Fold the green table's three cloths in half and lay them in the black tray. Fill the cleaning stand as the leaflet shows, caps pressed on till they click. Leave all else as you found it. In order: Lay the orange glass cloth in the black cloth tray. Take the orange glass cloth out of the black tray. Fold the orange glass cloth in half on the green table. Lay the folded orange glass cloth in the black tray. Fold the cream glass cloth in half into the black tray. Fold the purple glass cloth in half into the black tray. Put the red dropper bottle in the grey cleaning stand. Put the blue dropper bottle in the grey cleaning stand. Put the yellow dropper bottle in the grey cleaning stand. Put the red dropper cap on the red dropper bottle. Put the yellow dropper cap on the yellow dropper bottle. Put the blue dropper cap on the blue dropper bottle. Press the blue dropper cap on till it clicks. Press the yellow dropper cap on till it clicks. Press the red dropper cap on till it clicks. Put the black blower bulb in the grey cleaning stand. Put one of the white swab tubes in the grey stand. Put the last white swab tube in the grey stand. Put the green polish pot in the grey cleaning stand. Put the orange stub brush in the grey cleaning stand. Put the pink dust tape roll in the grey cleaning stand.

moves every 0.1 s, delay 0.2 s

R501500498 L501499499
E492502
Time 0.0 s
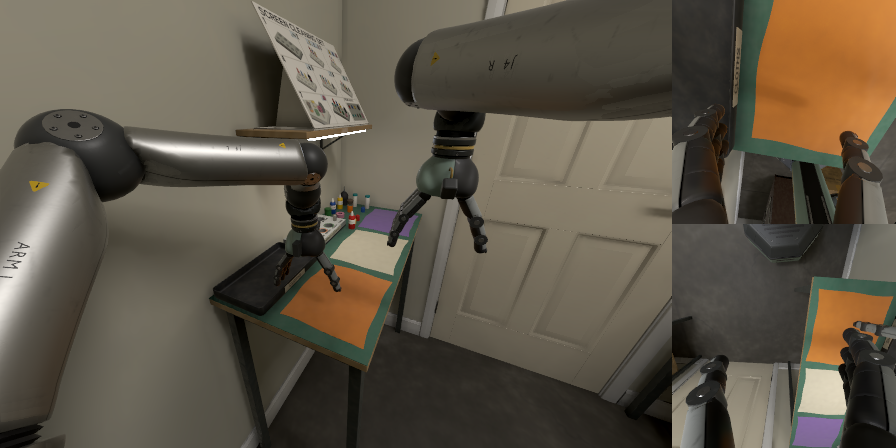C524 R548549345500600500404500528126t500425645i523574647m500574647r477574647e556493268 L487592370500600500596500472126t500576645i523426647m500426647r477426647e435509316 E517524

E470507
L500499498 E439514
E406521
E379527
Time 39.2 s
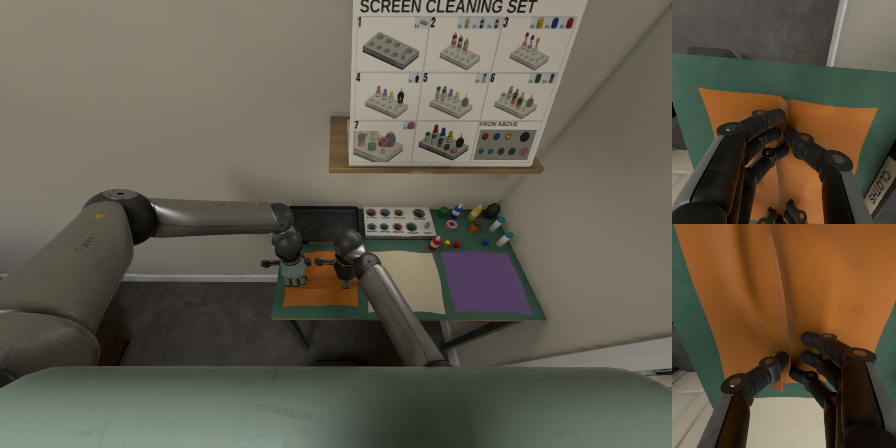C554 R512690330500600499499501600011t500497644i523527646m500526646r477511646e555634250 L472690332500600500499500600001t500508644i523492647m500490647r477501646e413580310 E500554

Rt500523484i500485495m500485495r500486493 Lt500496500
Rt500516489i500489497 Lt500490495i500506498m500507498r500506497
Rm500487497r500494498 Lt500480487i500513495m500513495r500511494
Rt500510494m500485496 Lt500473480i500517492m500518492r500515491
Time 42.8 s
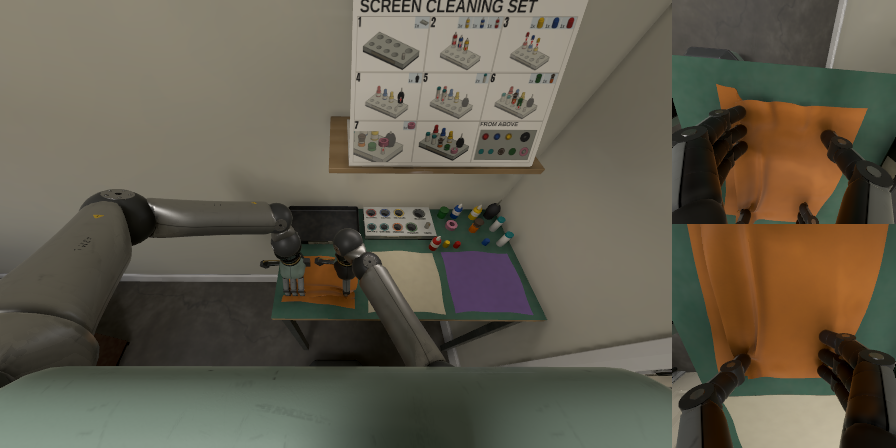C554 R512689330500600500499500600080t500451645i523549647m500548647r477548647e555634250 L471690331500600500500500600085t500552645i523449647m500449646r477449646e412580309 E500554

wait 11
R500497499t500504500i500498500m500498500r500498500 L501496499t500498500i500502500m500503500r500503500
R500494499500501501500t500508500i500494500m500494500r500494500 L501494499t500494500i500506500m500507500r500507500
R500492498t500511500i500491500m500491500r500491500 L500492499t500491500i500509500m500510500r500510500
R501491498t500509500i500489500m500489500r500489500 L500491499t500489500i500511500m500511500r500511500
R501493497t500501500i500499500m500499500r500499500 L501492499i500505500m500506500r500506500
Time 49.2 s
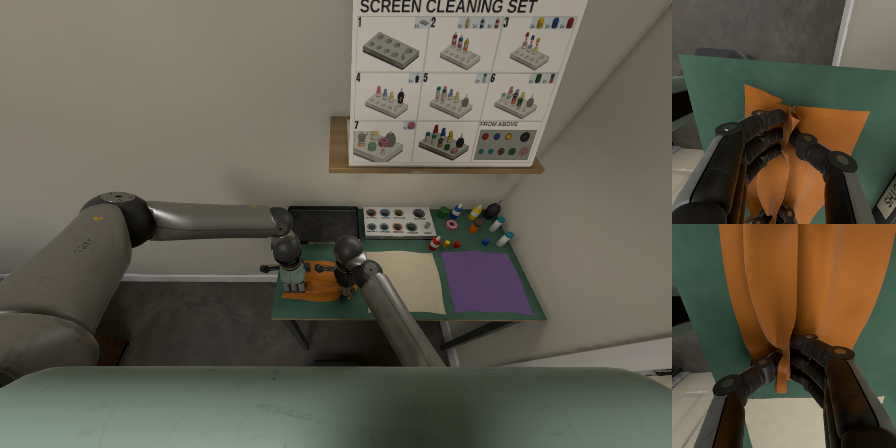C554 R512691324500600498500502600001t500492643i523509646m500510646r477510646e556635245 L472691327500600497500503600000t500511644i523493646m500493646r477493646e412581309 E500554

Lm500503499r500502500
hold
Lt500497499i500501500
Rt500502500 Lm500504499
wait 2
Ri500499500 Lt500496499
Rm500497499 Li500501500
R500496500501500500500 L500496499r500501500
R500491500r500499500 L500491499501500501500
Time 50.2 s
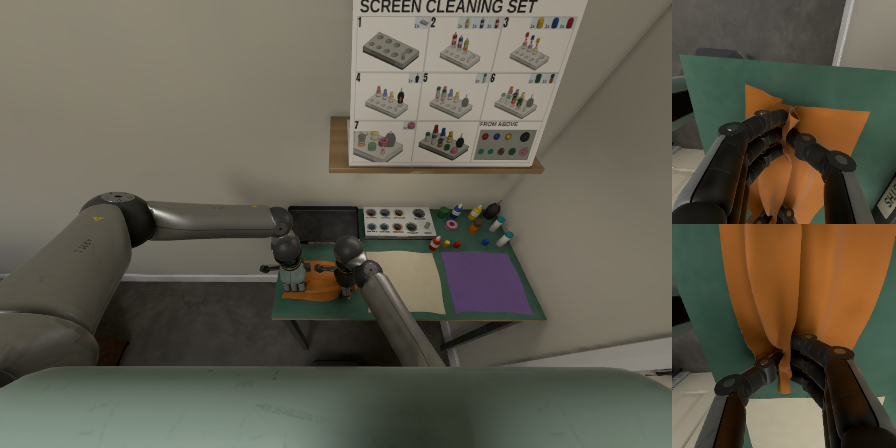C554 R512691324500600498500502600000t500493643i523508645m500510646r477509645e556635245 L472691327500600497500503600000t500510644i523495646m500493647r477496646e412581309 E500554

R500485501502500500500t500502499 L500485499502500500500m500505498
R500481501502500500500 L500481498503500500500i500501499
R500479502504500500500m500496499 L500479499504500500500
R499479502505500500500 L500479500506500500500
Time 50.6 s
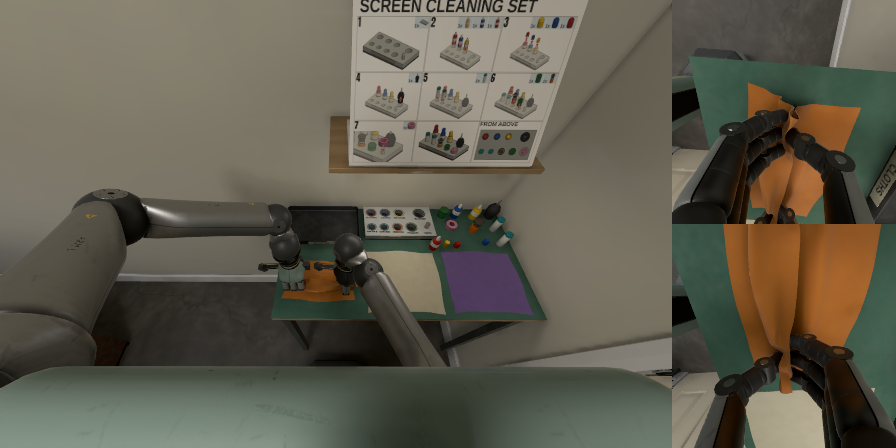C554 R512686325500600500500500600000t500493643i523507645m500510646r477508645e556635245 L471686327500600499500501600000t500510644i523496646m500492647r477496646e410579309 E500554

R500480502506500500500 L500479499506500500500
R499479502507500500500 L500479500506500500500
R500480502506500500500i500499500 L499480501506500500500
R500480502506500500500 L499480501506500500500
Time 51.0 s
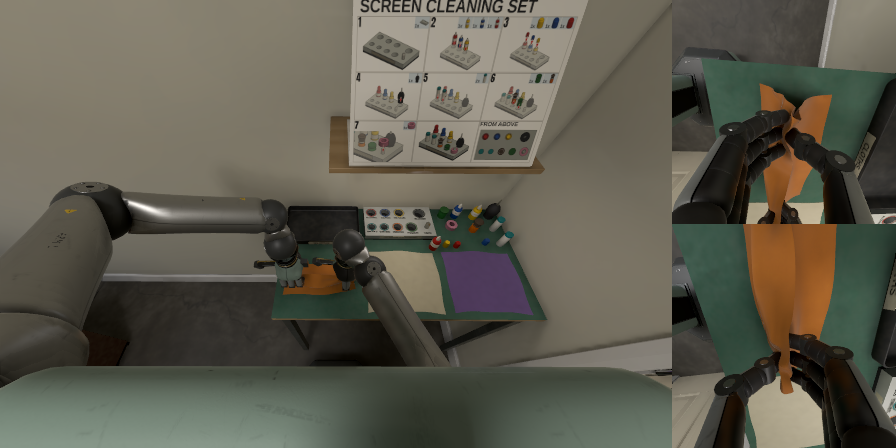C554 R512677326500600508500492600000t500493643i523507645m500510646r477508645e559635245 L472677327500600508500492600000t500510644i523497645m500492647r477496646e407575309 E500554

R499480502506500500500 L500479502507500500500e497487502
R500480503506500500500 L500479503507500501500
R500480503506500500500 L500481503506500501500
R500482503506500500500 L500483503505500500500
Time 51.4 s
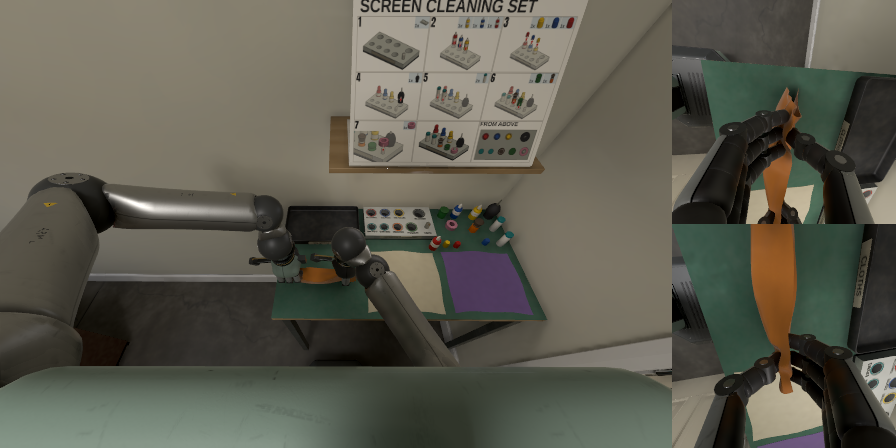C554 R511668328500598518500482598000t500493643i523507645m500510646r477508645e563635247 L471668329500598518500482598000t500510644i523497645m500492647r477496646e404570309 E500554

R500487502504500501500 L500487502504500500500
R500491501503500500500 L500491501503500500500
R500495500 L501494500
hold
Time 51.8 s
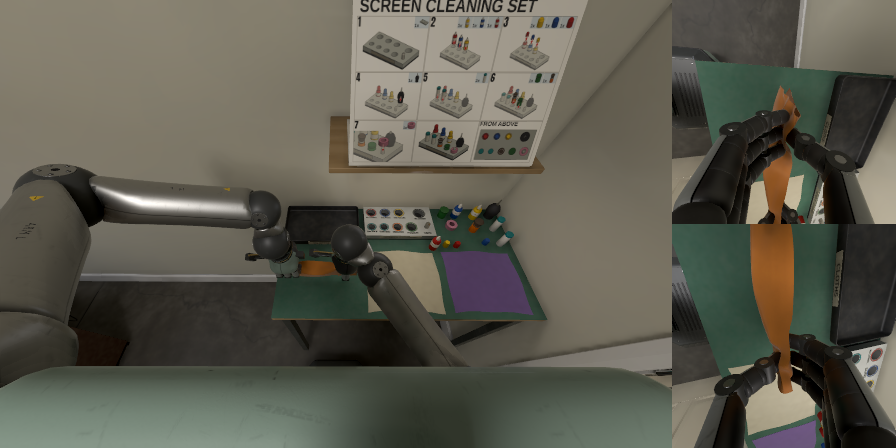C554 R511661329499597525500475597000t500493643i523507645m500510646r477508645e566635249 L471662330500597525500475597000t500510644i523497645m500492647r477497646e403566309 E500554

hold
hold
hold
hold
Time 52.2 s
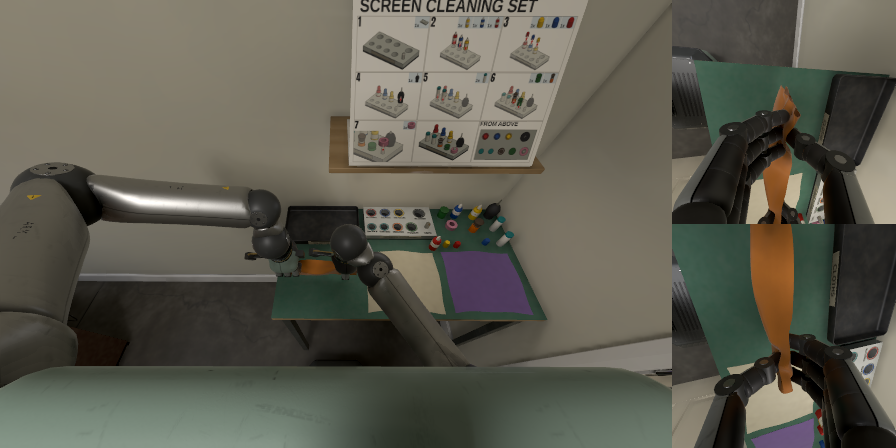C554 R511661329500597526500474597000t500493643i523507645m500510646r477508645e567635249 L471661330500597526500474597000t500510644i523497645m500492647r477497646e403565309 E500554

hold
hold
hold
hold
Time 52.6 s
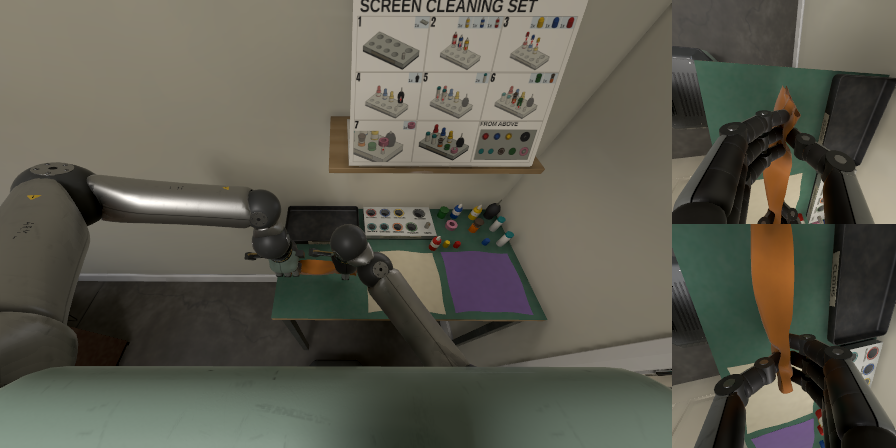C554 R511661329500597526500474597000t500493643i523507645m500510646r477508645e567635249 L471661330500597526500474597000t500510644i523497645m500492647r477497646e403565309 E500554

hold
hold
hold
hold
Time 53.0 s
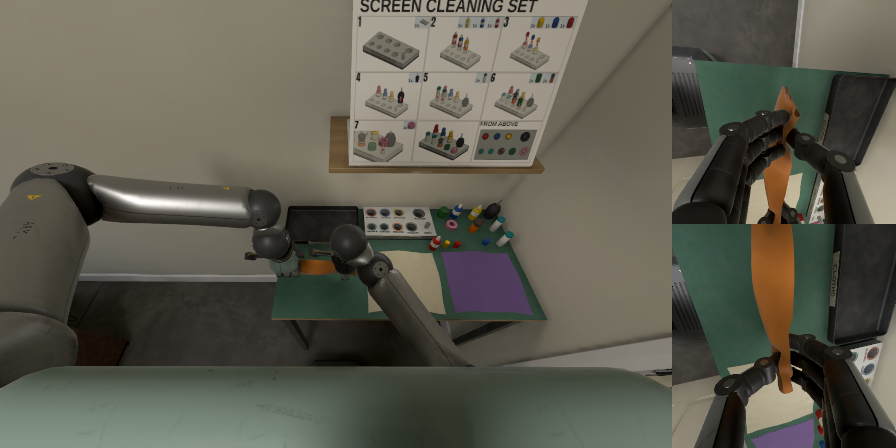C554 R511661329500597526500474597000t500493643i523507645m500510646r477508645e567635249 L471661330500597526500474597000t500510644i523497645m500492647r477497646e403565309 E500554

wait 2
R501499507502500501500 L500500506502499500500
R501500515503500501500 L500500515504499500500
R501500523505500500500 L501500523505500500500
R500501528506500500500 L501500528506501500500
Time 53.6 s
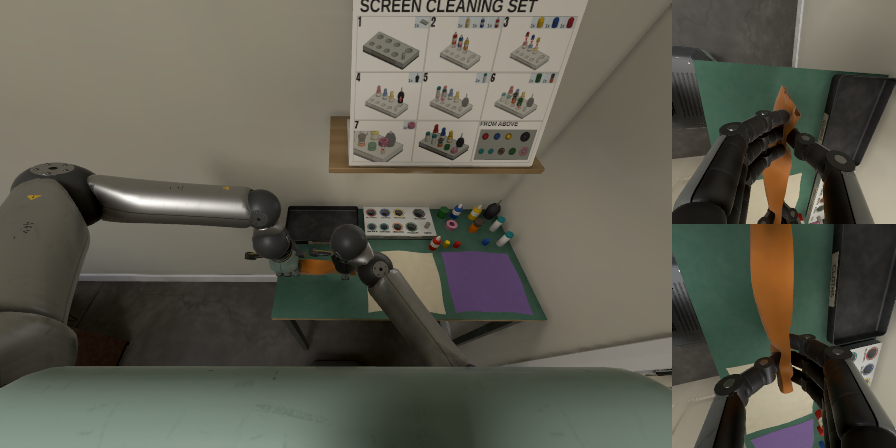C554 R511661331499596527500473596000t500493643i523507645m500510646r477508645e567635250 L471661332500596527500473596000t500510644i523497645m500492647r477497646e403565309 E500554

R501501530507500500500 L501501530507500500500
R501501529507500500500 L501501529507500500500
R501501529507500500500 L501500528507500500500
R501501529507500500500 L501501529507500500500
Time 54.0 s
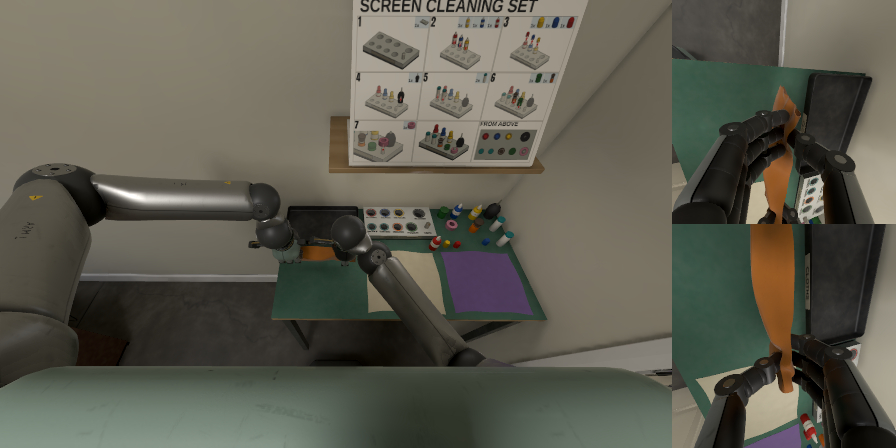C554 R511661343499594535500465594000t500493643i523507645m500510646r477508645e569633257 L471661344500594535500465594000t500510644i523497645m500492647r477497646e403566309 E500554

R501501529507500500500 L501502529507500500500e504498503
R501502529507500501500 L500502529507500500500e504500502
R501502529507500501500 L500501530507500500500e504501502
R501502529507499500500 L501501529507500500500
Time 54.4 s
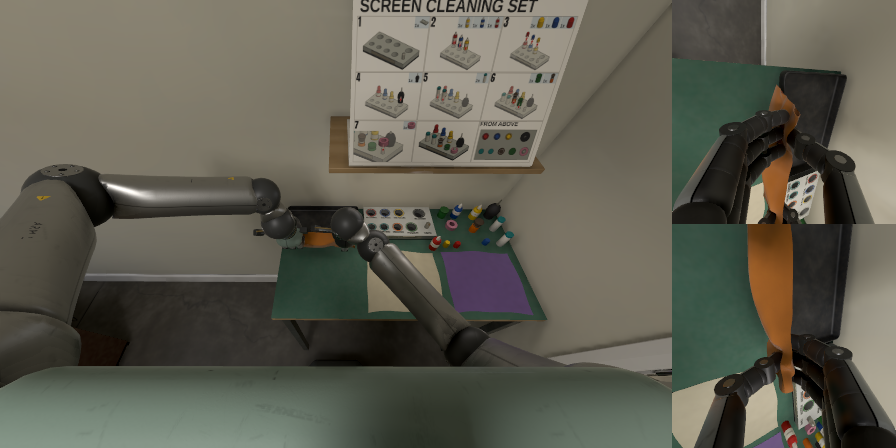C554 R511662357500590544500456590000t500493643i523507645m500510646r477508645e572630266 L471662357500590544500456590000t500510644i523497645m500492647r477497646e405566310 E500554

R501501529506499500500 L501501529506500500500
R501501530505500500500 L501502529505500500500
R500502530504500500500 L500502530505500500500
R501502529504500500500 L500502530504500500500
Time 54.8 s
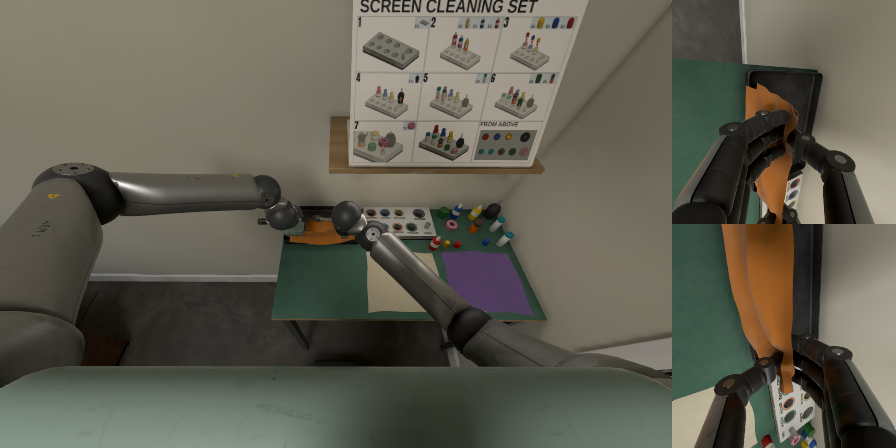C554 R511663370500585553500447585000t500493643i523507645m500510646r477508645e574626275 L471663371499585552500448585000t500509644i523497645m500492647r477497646e407567311 E500554

R501502530504500501500 L500502530504500499500
R501503530504500501500 L501502529504501499500
R500503529504500500500e493487520 L501504528504501500500
R501504528504500500500e492486520 L500504529504500500500
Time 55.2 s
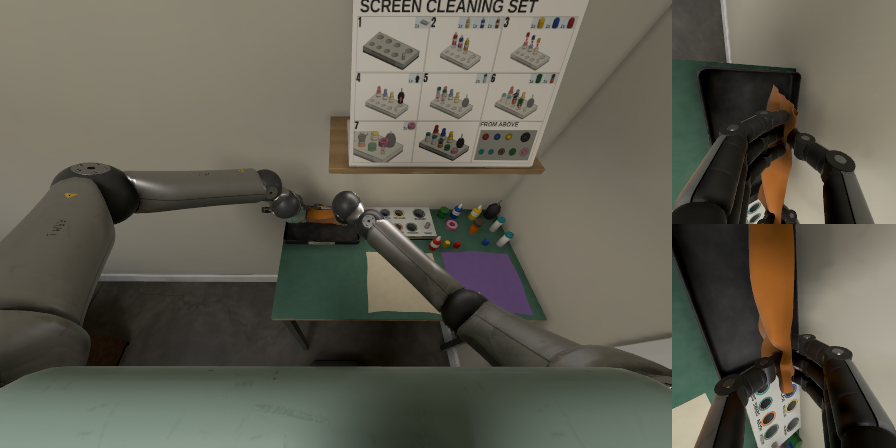C554 R511665384500582557500443582000t500493643i523507645m500510646r477508645e571622282 L470665385499582557500443582000t500509644i523497645m500492647r477497646e411568312 E500554

R501506525e489488516 L501505525
R501507521 L501506522502500500500
R501506515501500500500 L501506515
R500504509 L500505509
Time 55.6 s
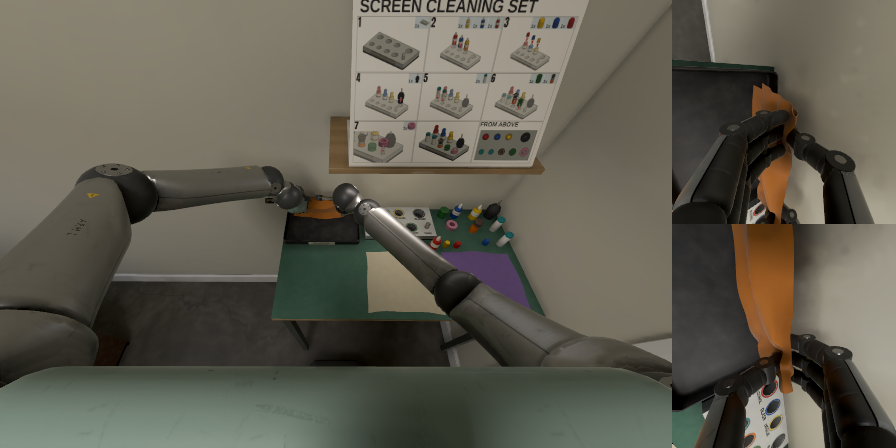C554 R511667397500579561500439579000t500493643i523507645m500510646r477508645e567617290 L470667398500580560500440580000t500509644i523497645m500492647r477497646e417571314 E500554

R501502504 L500502504
hold
hold
hold
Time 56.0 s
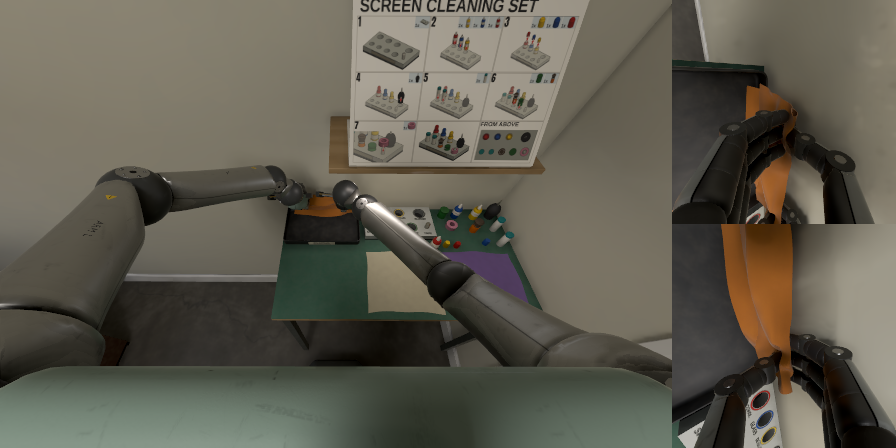C554 R511670403500579562500438579000t500493643i523507645m500510646r477508645e564614293 L471670403500579561500439579000t500509644i523497645m500492647r477497646e421573315 E500554

hold
hold
R500494498 L500495498
R500490498 L500490498
R501489498 L500489498
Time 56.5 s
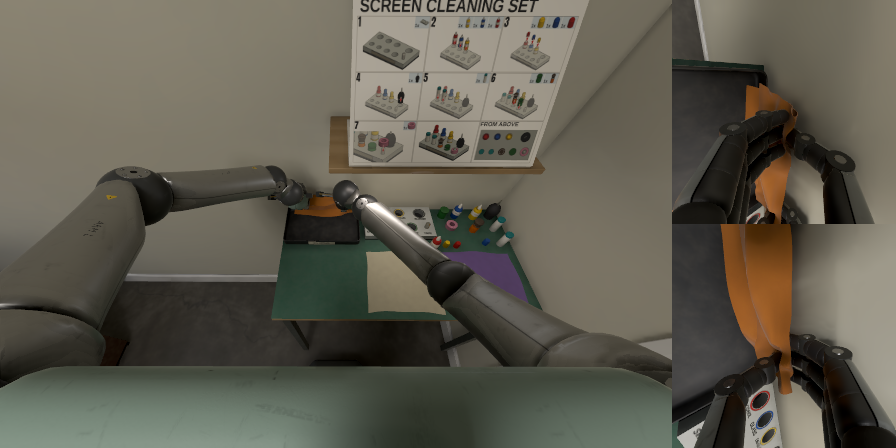C554 R511670403500579562500438579000t500493643i523507645m500510646r477508645e564614293 L471669403500579561500439579000t500509644i523497645m500492647r477497646e421573315 E500554

R501492497 L501492497
R501499495 L501499495499500500500
R500505494499500500500 L501505493
R500509493498500500500 L500509492499500500500
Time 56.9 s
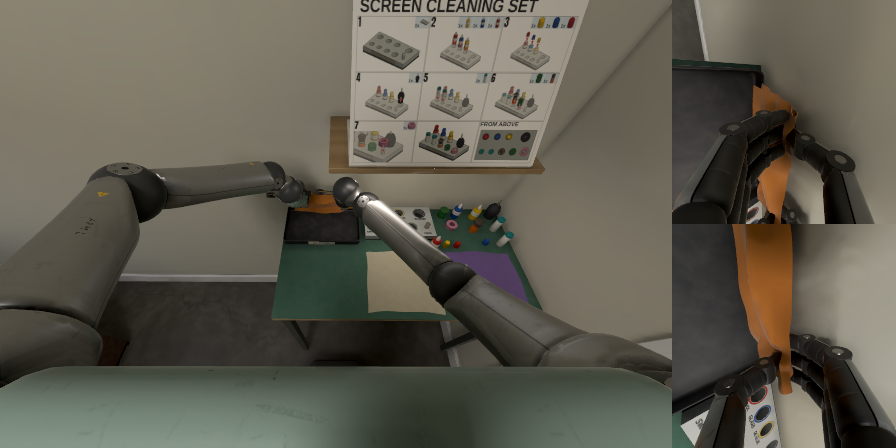C554 R511666402500579562500438579000t500493643i523507645m500510646r477508645e565614293 L471666403500579561500439579000t500509644i523497645m500492647r477497646e420571315 E500554

R500510493 L500511492498500500500
R500510493498500500500 L500511493498500500500
R501510493498500500500 L501509494498500500500
R501510493498500500500 L500509494498500500500
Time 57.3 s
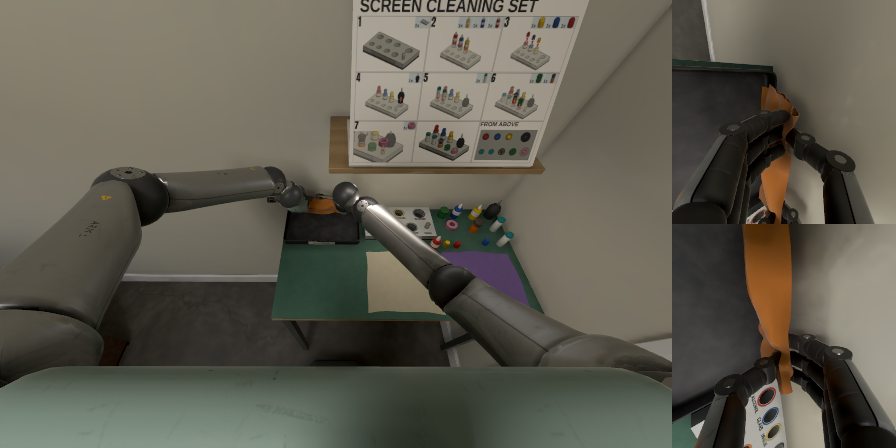C554 R511671399500580560500440580000t500493643i523507645m500510646r477508645e565615291 L471671400500581559500441581000t500509644i523497645m500492647r477497646e420572314 E500554

R501510493498500500500 L500509493498500500500
R500509492498500500500 L501509492498500501500
R500508492498500500500 L501508491498500501500
R500508491498500500500 L501508491498500500500
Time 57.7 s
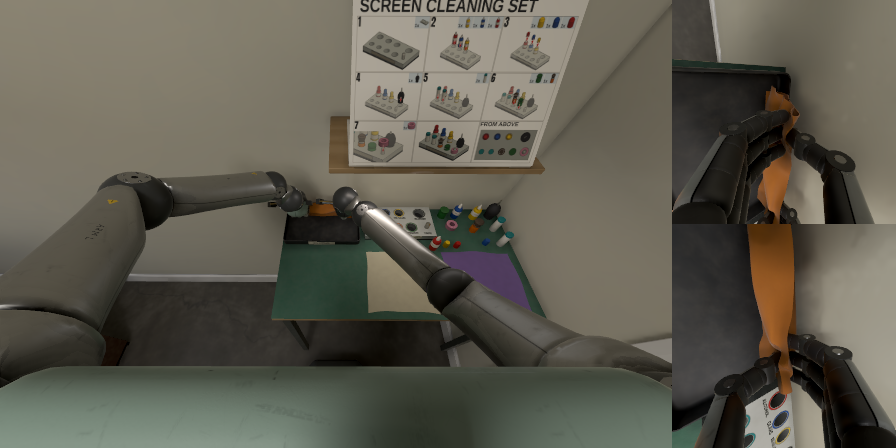C554 R511676397500582557500443582000t500493643i523507645m500510646r477508645e564616290 L470675397500582557500443582000t500509644i523497645m500492647r477497646e420575314 E500554

R501508491498500501500 L500508491498500500500
R500507490498500501500 L500508491498500500500
R500506490498500500500 L500507490498500500500
R501507490498500500500 L500507490498500500500
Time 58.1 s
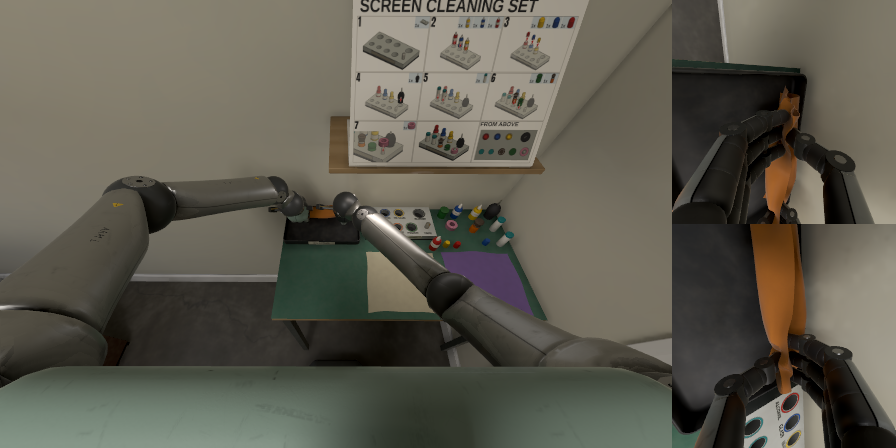C554 R511680393499584554501446584000t500493643i523507645m500510646r477508645e564618288 L471679394499584554500446584000t500509644i523497645m500492647r477497646e421577314 E500554

R501507490498500500500 L500506490498500500500e503501500
R501506490498500500500 L500506489498500500500
R500505490 L501505489
R501506489498500500500 L500505489498500500500
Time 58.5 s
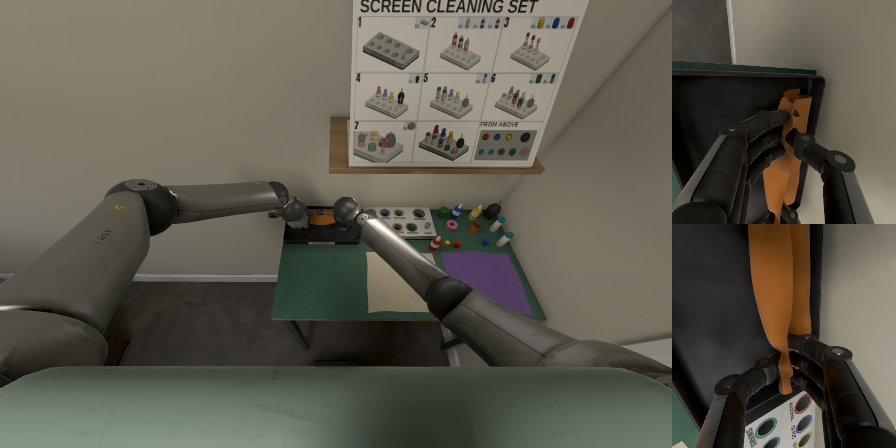C554 R511683389499586552501448586000t500493643i523507645m500510646r477508645e564620286 L470683390500586551500449586000t500509644i523497645m500492647r477497646e421578313 E500554

R501505488498500500500 L500504489498500500500
R500503489498500500500 L501503489498500500500
R500502490498500500500 L501503490498500500500
R500501492498500500500 L500501492498500500500
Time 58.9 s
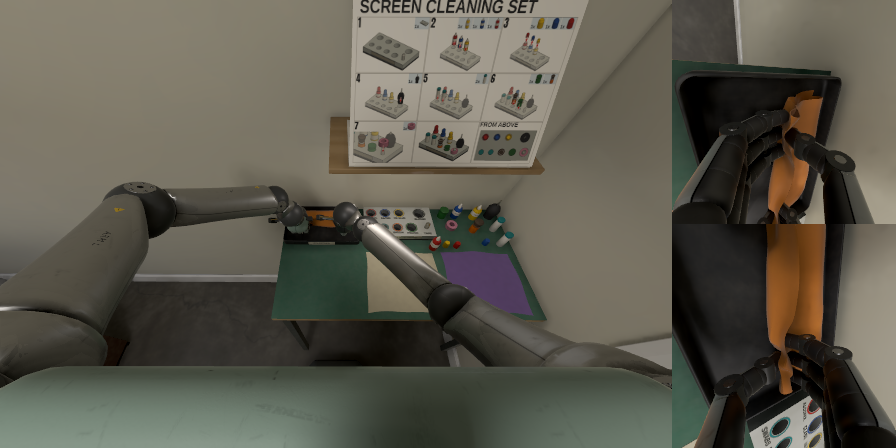C554 R511686384499587549500451587000t500493643i523507645m500510646r477508645e565621284 L471686385500587549500451587000t500509644i523497645m500492647r477497646e420579312 E500554

R501501494 L500501494
hold
hold
hold
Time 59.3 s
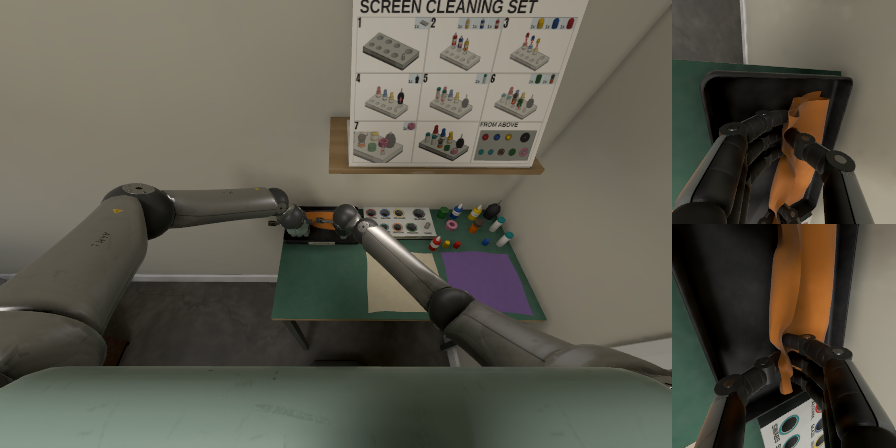C554 R511687382499588547500453588000t500493643i523507645m500510646r477508645e565622282 L471687383500588547500453588000t500509644i523497645m500492647r477497646e419579312 E500554

hold
hold
hold
hold
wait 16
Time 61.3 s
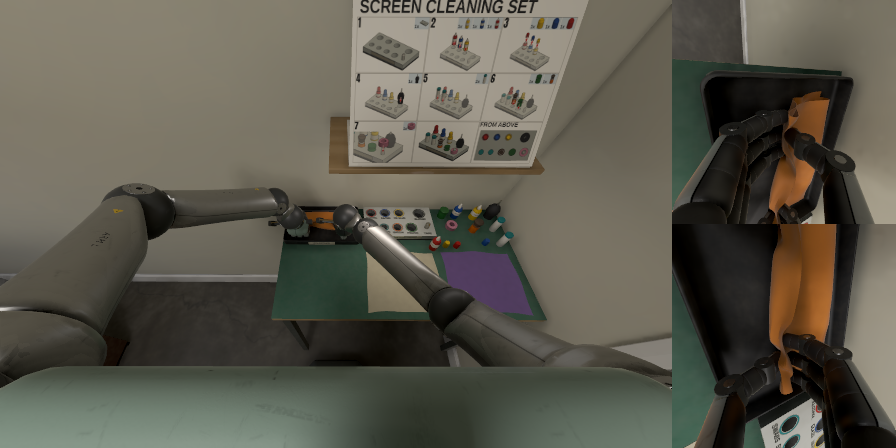C554 R511687382499588547500453588000t500493643i523507645m500510646r477508645e565622282 L471687383500588547500453588000t500510644i523497645m500492647r477497646e419579312 E500554

hold
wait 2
R500499496 L500499496
R500499493 L500499493
R501500492 L500499491
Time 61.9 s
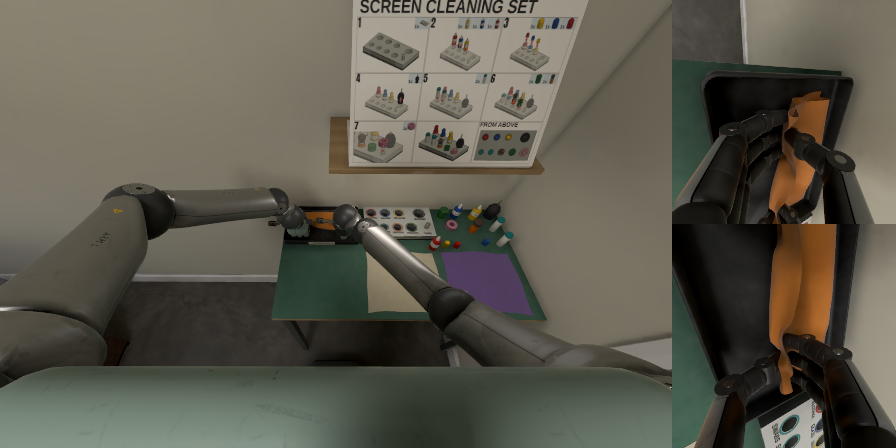C554 R511687382499588547500453588000t500493643i523507645m500510646r477508645e565622282 L471687383500588547500453588000t500509644i523497645m500492647r477497646e419579312 E500554

R501500493 L500499492
R500500495 L501500495
hold
R500499499
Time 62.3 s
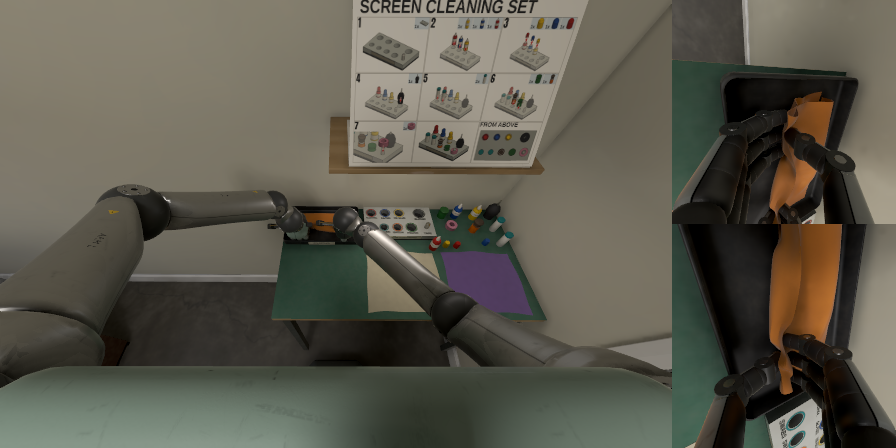C554 R511687379499588547500453588000t500493643i523507645m500510646r477508645e566624280 L471687380500588547500453588000t500509644i523497645m500492647r477497646e418579312 E500554

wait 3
Li500500501
Rt500498500i500503501m500500499r500503501 Lt500500499i500496501m500501499r500497500
Rt500491501i500509501m500506500r500508501 Lt500507501i500489502m500493500r500489501
Rt500486501i500513501m500510500r500511501 Lt500512501i500485501m500488500r500484501
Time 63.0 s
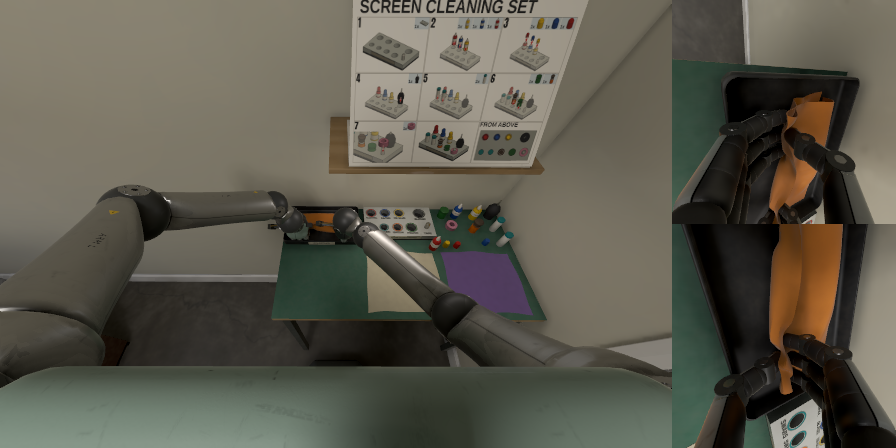C554 R511687379499588547500453588000t500493643i523507645m500510646r477508645e566624280 L471687380500588547500453588000t500509644i523496645m500492647r477496646e418579311 E500554

Rt500487502m500509501 Li500487501
Rt500488502
Rt500490501r500503500 Li500495500m500495500r500495500
Rt500491501 Lr500496500
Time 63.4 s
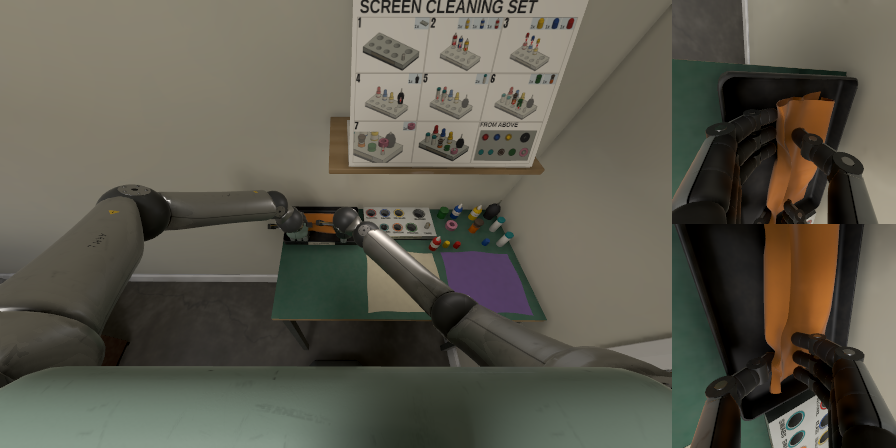C554 R511687379499588547501453588018t500483644i523518646m500518646r477518646e566624280 L471687380500588547500453588018t500519645i523483647m500483647r477483646e418579311 E500554

Rm500501500 Li500497500m500497500
R501501497t500494501 L500499497r500497500
R501500496 L500498497
R501498495 L500496497i500498500
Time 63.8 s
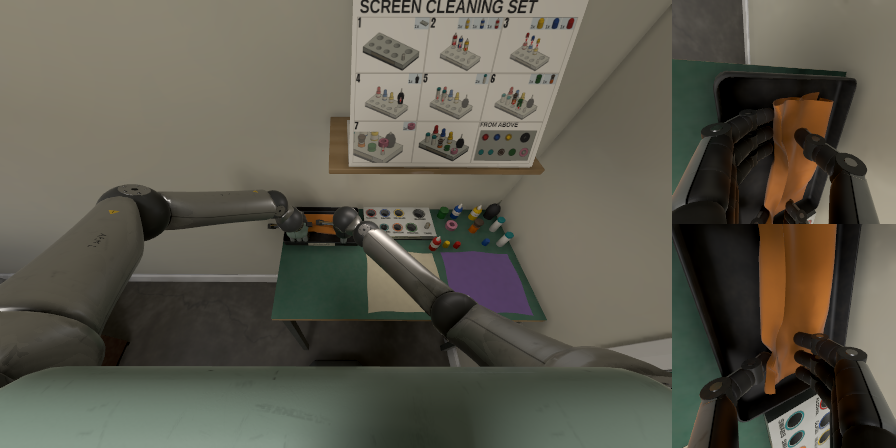C554 R511687379499588547501453588025t500477645i523520646m500520647r477520646e566623280 L471687380500588547500453588024t500521645i523480646m500480647r477480646e418579311 E500554

R501496494 L500495496i500500501
R500494492t500498500 L500493493i500501500m500501500r500500501
R500493491t500499500 L500491491r500501500
R500492492499500500500t500501500 L500491491499500500500
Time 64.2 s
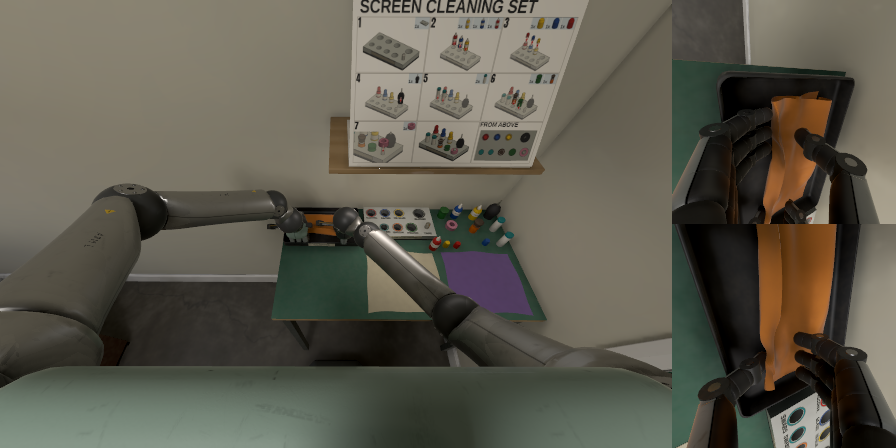C554 R511686378499588547501453588027t500475645i523520646m500520647r477520646e567624279 L471686378500588547500453588025t500521645i523478647m500479647r477478646e417579311 E500554

R501491493498500500500t500502500 L501491493498500500500r500501500
R500490493498500500500t500504500 L500490494497500500500r500501500
R501489494497500500500 L500490494497500500500
R500489494497500500500 L501489494497500500500
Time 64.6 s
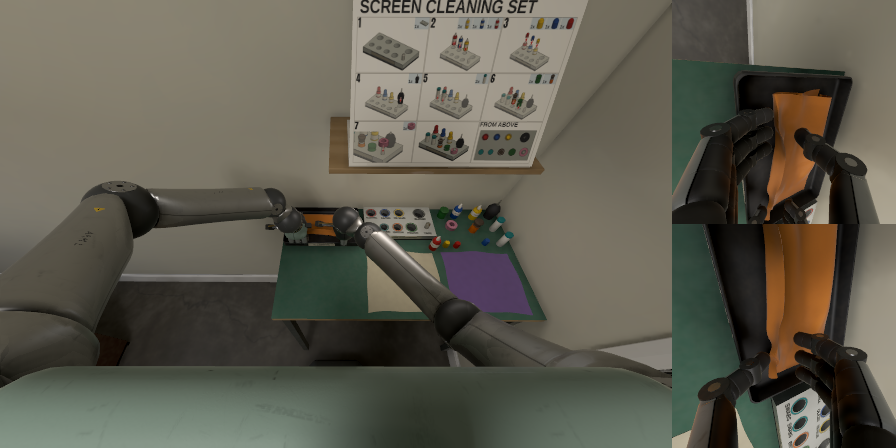C554 R511682375499589545500455589027t500475645i523520646m500520647r477520646e568625277 L471682375500589545500455589024t500521645i523479647m500480647r477479647e414577311 E500554

R500489494498500500500 L500489494497500501500
R500491495498500500500 L500491495
R501494497 L501494496499500500500
R501497498
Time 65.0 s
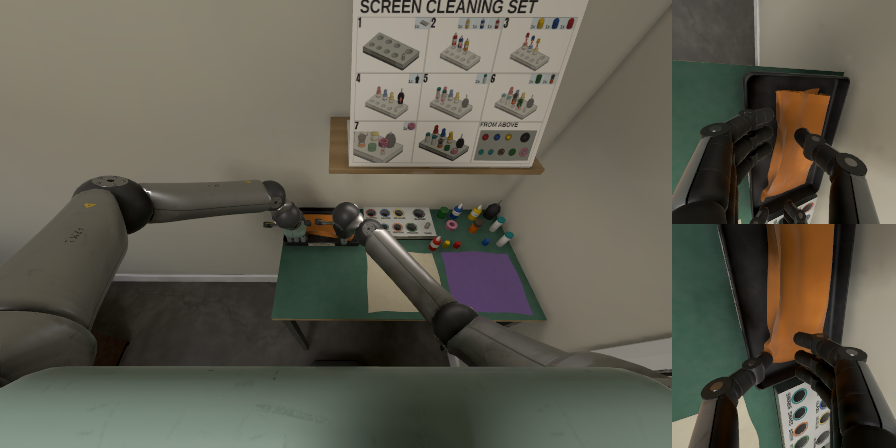C554 R511678372499591542500458591024t500478645i523520646m500520647r477520646e567626275 L470678373500591541501459591024t500521645i523479647m500480647r477480647e413574311 E500554

R501498499
hold
hold
R501497490498500500500t500497500i500504500m500503500r500503500 L501496490498500500500t500504500i500497500m500497500r500497500
R501495480496500500500t500493500i500507500m500507500r500507500 L501494480496500500500t500508500i500493500m500493500r500493500
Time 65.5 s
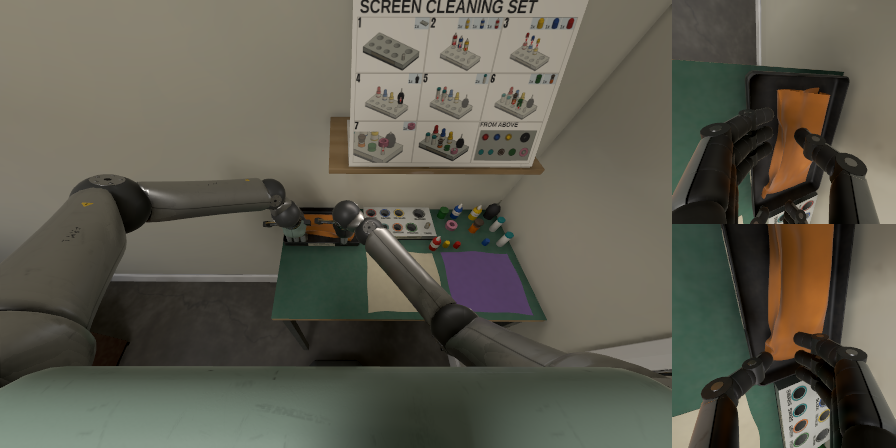C554 R511677372499591541500459591024t500478645i523520646m500520647r477520646e566626275 L470677372500591541500459591024t500521645i523479647m500480647r477480647e413574311 E500554

R501494470494500500500t500490500i500510500m500510500r500510500 L501494470494500500500t500511500i500490500m500490500r500490500
R501495463493500500500t500488500i500511500m500511500r500511500 L501495464493500500500t500512500i500489500m500489500r500489500e497496500
R501498460491500500500t500488499i500512500m500512500r500512500 L501497461491500500500t500512500i500488500m500488500r500488500
R501501461489500500500i500509500m500509500 L501501462488500501500t500509500
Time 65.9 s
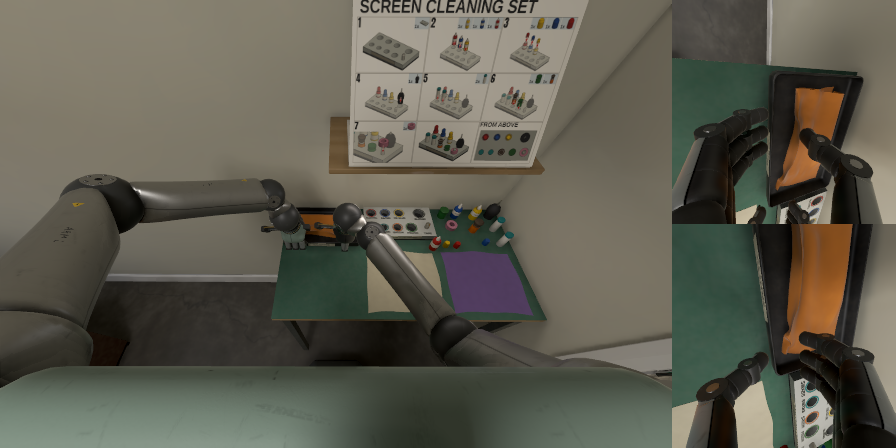C554 R511675362499594535500465594038t500471645i523527646m500527647r477528647e565629270 L471675363500594534500466594039t500529645i523472647m500472647r477472647e410573311 E500554

R501505463487500500500t500494500 L501505463487500501500
R501508464487500499500 L501508464487500500500
R501512463487500499500t500498500 L501512464487500500500
R500515464488500500500 L501514465488500500500
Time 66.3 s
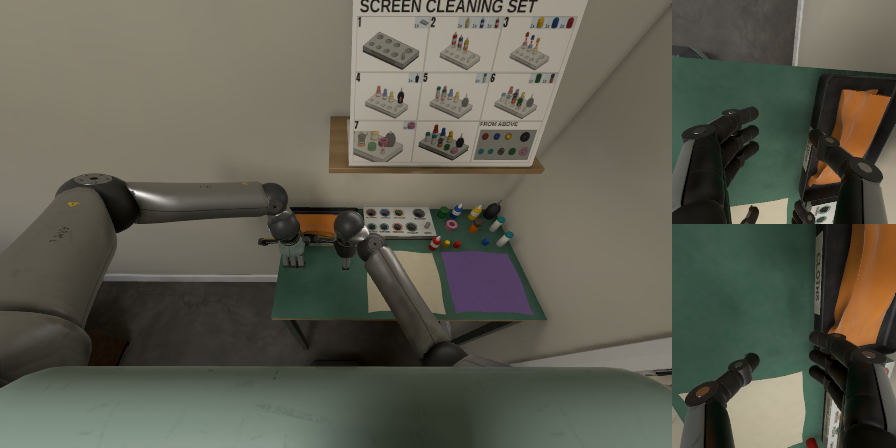C554 R512676345499598518500482598058t500462645i523537646m500537647r477537646e559633259 L471676346500598518501482598058t500538645i523463647m500463647r477463647e409572311 E500554

R500513472490500500500 L501513472490500500500
R501509481493500500500 L501510481493500500500
R501506490 L501505490
hold
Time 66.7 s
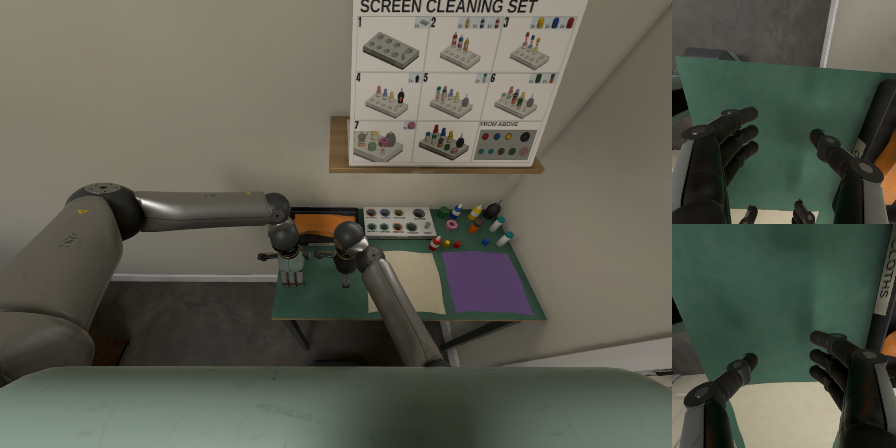C554 R512682332499600502500498600060t500460645i523538646m500538647r477537646e553634251 L472682333500600502500498600059t500539645i523462647m500462647r477462647e410576310 E500554

R501499499
hold
hold
B500494500
B500483500
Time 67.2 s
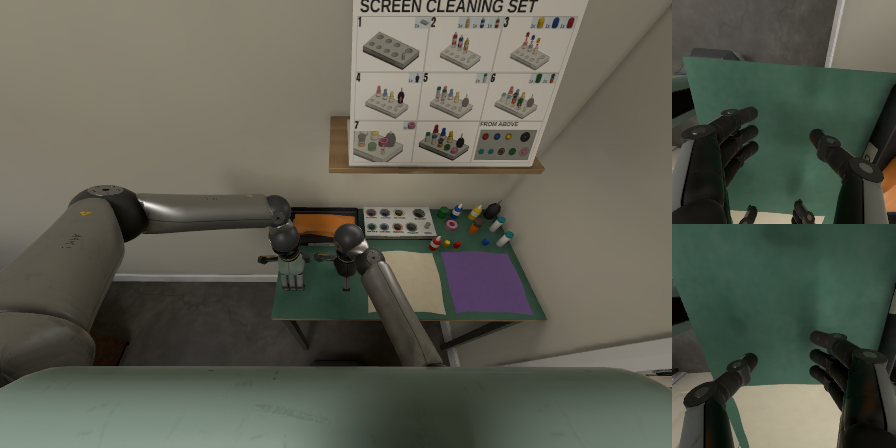C554 R512683330499600500500500600060t500460645i523538646m500538647r477537646e553634249 L472683331500600500500500600059t500539645i523462647m500462647r477462647e410577309 E500554

B500470500
L506499499500500501500 B500459500
B499449499
B499443499
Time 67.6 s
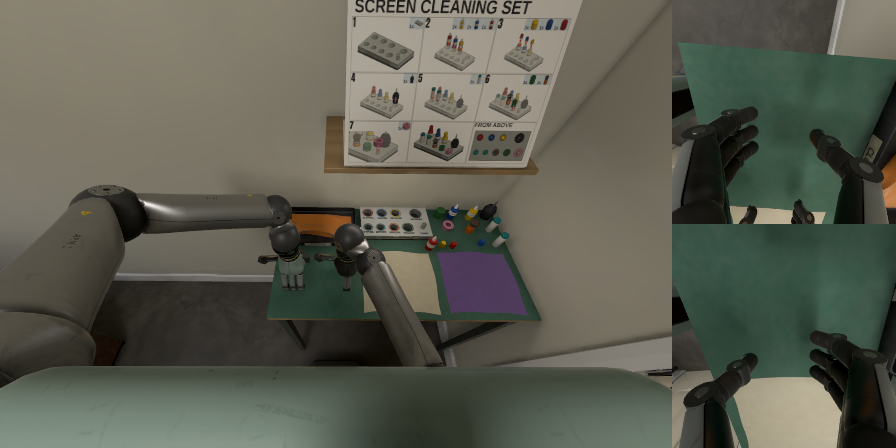C554 R514683330500600500500500600060t500460645i523538646m500538647r477537646e555634249 L473683331501600500500500600059t500539645i523462647m500462647r477462647e413577310 E500554

B500438500
B500437500
B499437500
B499440500
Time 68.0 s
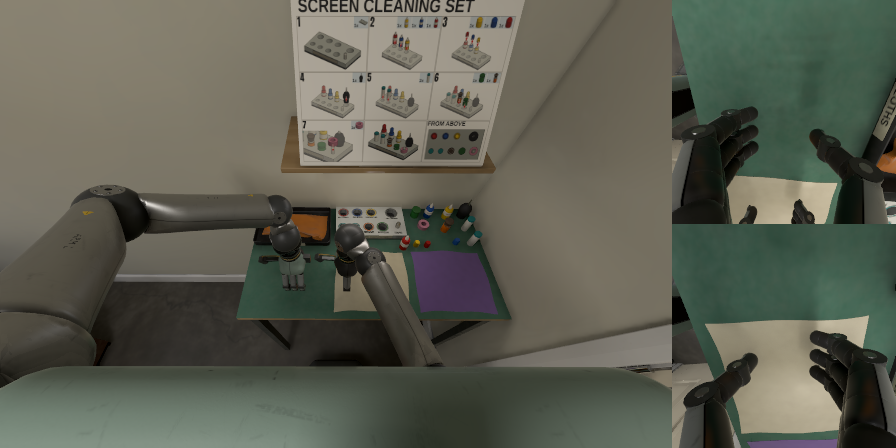C554 R512683330499600501500499600060t500460645i523538646m500538647r477537646e553634249 L472683331500600500500500600059t500539645i523462647m500462647r477462647e411577310 E500554

B500445500
B500453499
B500462499
B500473500
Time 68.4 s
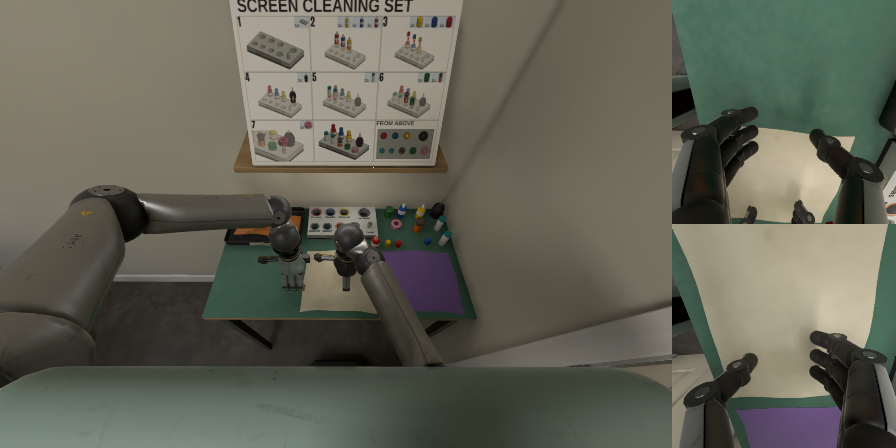C554 R512683330499600501500499600060t500460645i523538646m500538647r477537646e552634249 L471683331500600500500500600059t500539645i523462647m500462647r477462647e410577310 E500554

B500485500
R497499499500500499500
R497499499
hold
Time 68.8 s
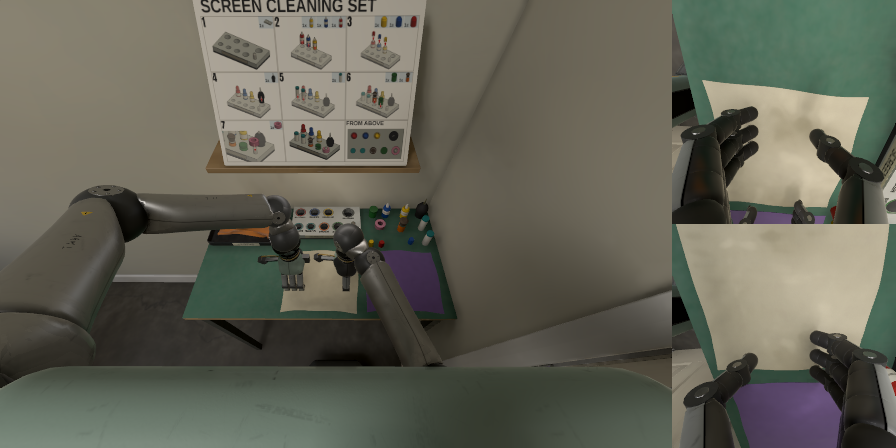C554 R511683330499600500500500600060t500460645i523538646m500538647r477537646e551634249 L471683331499600500500500600059t500539645i523462647m500462647r477462647e409577309 E500554

hold
hold
hold
hold
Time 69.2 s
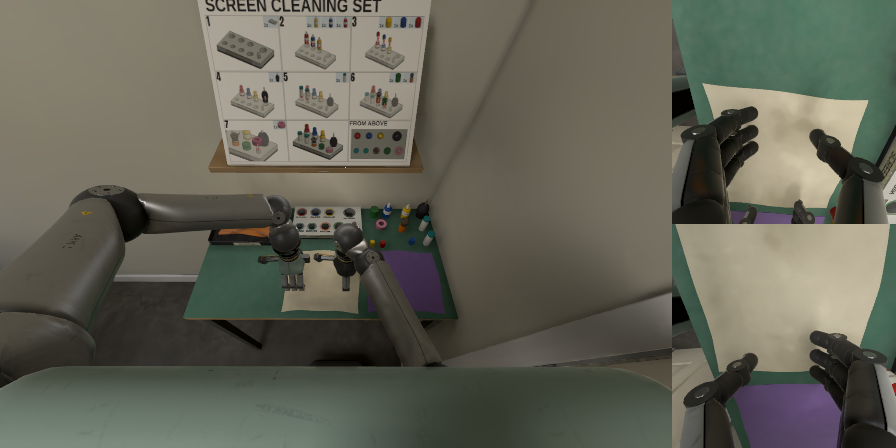C554 R512683330500600500500500600060t500460645i523538646m500538647r477537646e553634249 L472683331500600500500500600059t500539645i523462647m500462647r477462647e411577309 E500554

hold
hold
L494494507t500497500i500503500m500503500r500503500
L488488516t500493500i500507500m500507500r500507500
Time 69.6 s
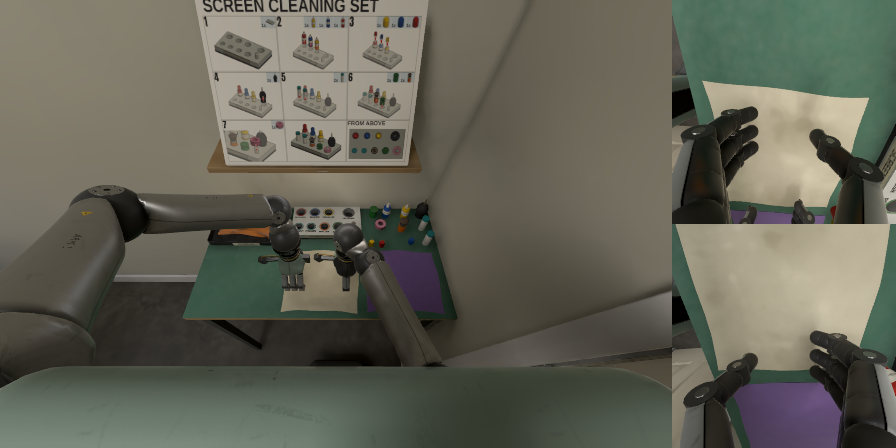C554 R512683330500600500500500600060t500460645i523538646m500538647r477537646e553634249 L472683331500600500500500600059t500539645i523462647m500462647r477462647e410577310 E500554

L481483524t500490500i500510500m500510500r500510500
L475481529t500488500i500511500m500511500r500511500
L472485530t500488500i500512500m500512500r500512500
L468486541t500488500i500512500m500512500r500512500
